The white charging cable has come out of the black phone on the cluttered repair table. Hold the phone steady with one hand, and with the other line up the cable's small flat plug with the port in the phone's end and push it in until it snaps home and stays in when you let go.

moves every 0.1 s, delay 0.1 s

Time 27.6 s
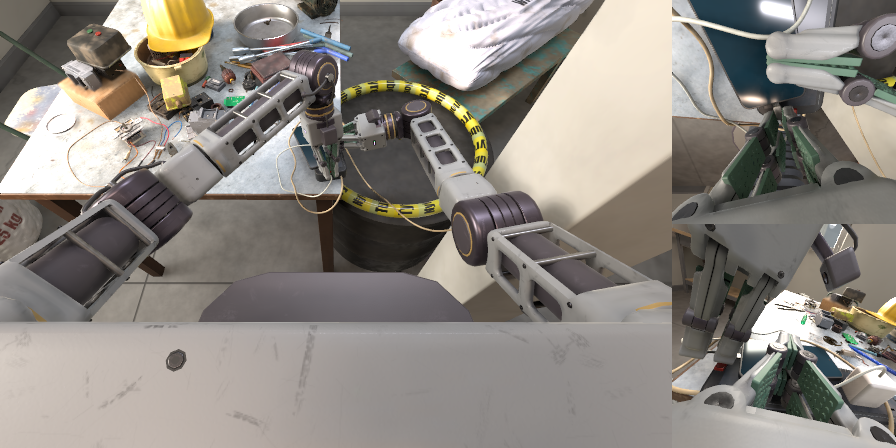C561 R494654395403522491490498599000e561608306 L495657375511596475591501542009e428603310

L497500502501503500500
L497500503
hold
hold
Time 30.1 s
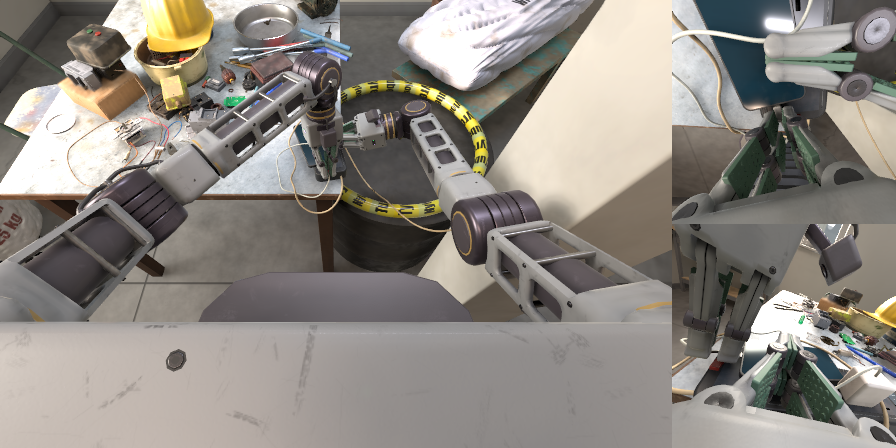C561 R494654396403522492491497600000e561608306 L494657377505598482593502538009e426603310

L494498510
hold
hold
R503519489
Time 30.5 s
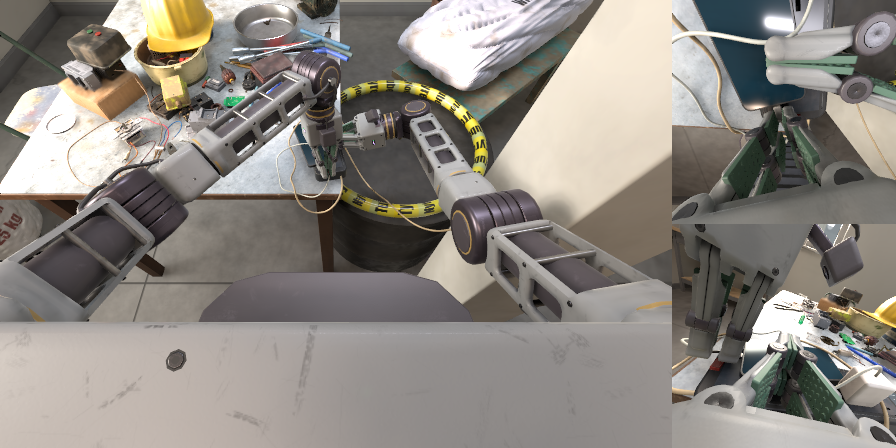C561 R494654396403522492491497600000e560608307 L494657377506598482593502538009e426602310

R503521489
R503524489
R503525489
R503526488
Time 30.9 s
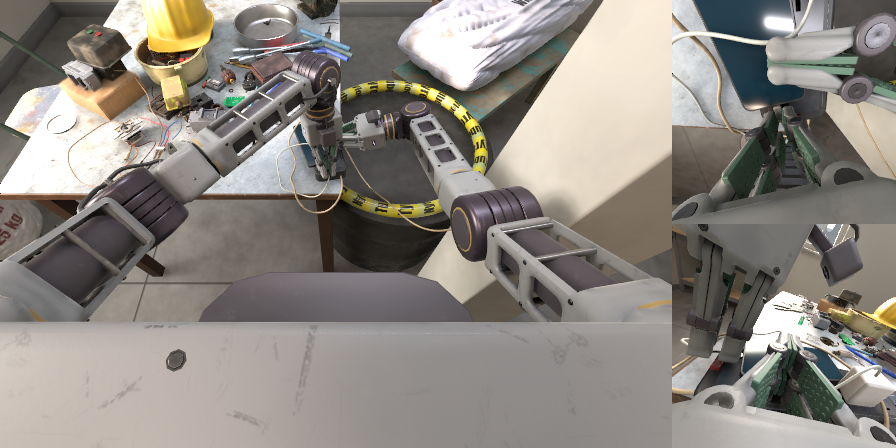C561 R494654397402521492491497600000e560607308 L494657378506598482593502538009e426603311

hold
R503527488
hold
hold
hold
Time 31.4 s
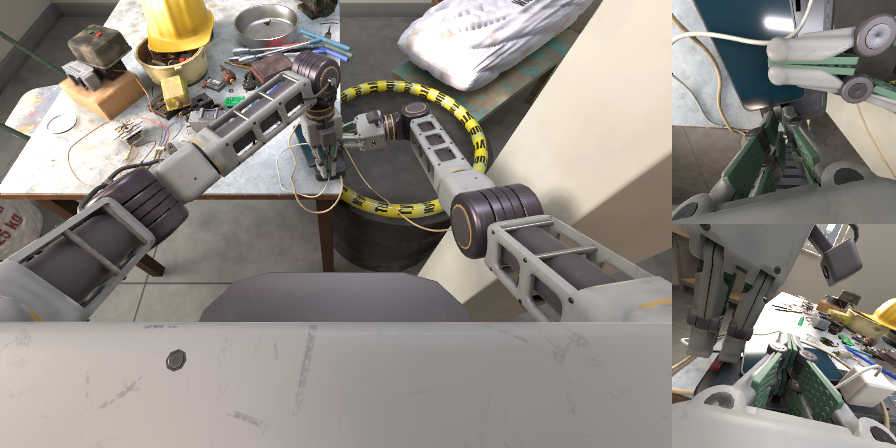C560 R494654397402520492491497600000e560606309 L494657378506598482593502538009e427602311

L494498511503501501500
L493498512503502502500
L493498513503502502500
L494499513504502502500
L494498512504502502500
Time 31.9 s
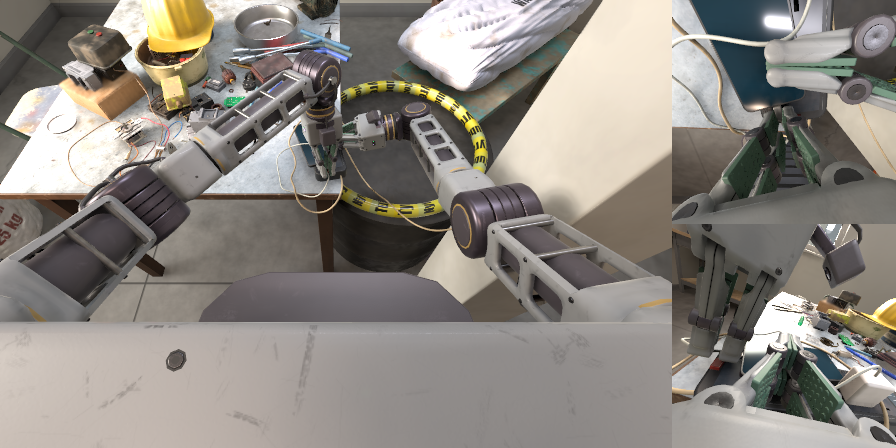C560 R494654397402520492491496600000e560606309 L493657378505598481593502535009e427602312

L494498512504503501500
hold
L494498513
hold
